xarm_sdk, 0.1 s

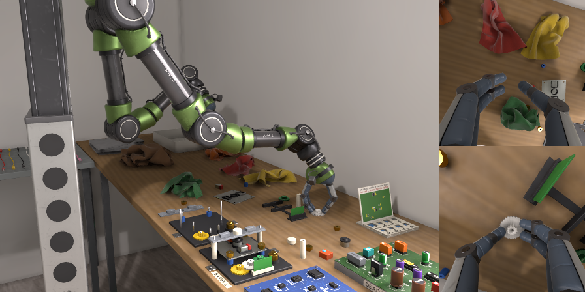R 664 -180 819, -1 1 -100, -71 70 1, 23, tips 0 -19 146, 12 21 147, -12 21 147. L 467 289 1005, 27 5 -96, 29 -96 3, 20, tips 0 20 146, 12 -18 147, -12 -18 147. Base. Camera -59 -1327 1330, 31 92 -22, 95 -32 -2
right.set_servo_cartesian([663.6, -179.8, 819.2, 179.2, 0.3, -134.8])
right.set_gripper_position(154)
right.move_thumb(0.0, -19.0, 145.8)
right.move_index(11.5, 21.1, 147.1)
right.move_middle(-11.5, 20.8, 146.7)
left.set_servo_cartesian([467.2, 289.5, 1004.8, 178.1, -16.0, 17.2])
left.set_gripper_position(138)
left.move_thumb(0.0, 19.7, 145.8)
left.move_index(11.5, -17.9, 147.0)
left.move_middle(-11.5, -17.9, 147.0)
base.move(0.0, 0.0, 0.0)

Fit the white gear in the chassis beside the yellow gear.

right.set_servo_cartesian([661.9, -180.4, 821.9, 179.1, 0.3, -134.8])
right.set_gripper_position(54)
right.move_thumb(0.0, -3.0, 139.1)
right.move_index(11.5, 8.1, 142.7)
right.move_middle(-11.5, 7.9, 142.8)
left.set_servo_cartesian([467.4, 289.3, 1004.8, 178.1, -16.0, 17.2])
left.set_gripper_position(137)
left.move_thumb(0.0, 19.4, 145.7)
left.move_index(11.5, -17.8, 147.0)
left.move_middle(-11.5, -18.0, 147.0)
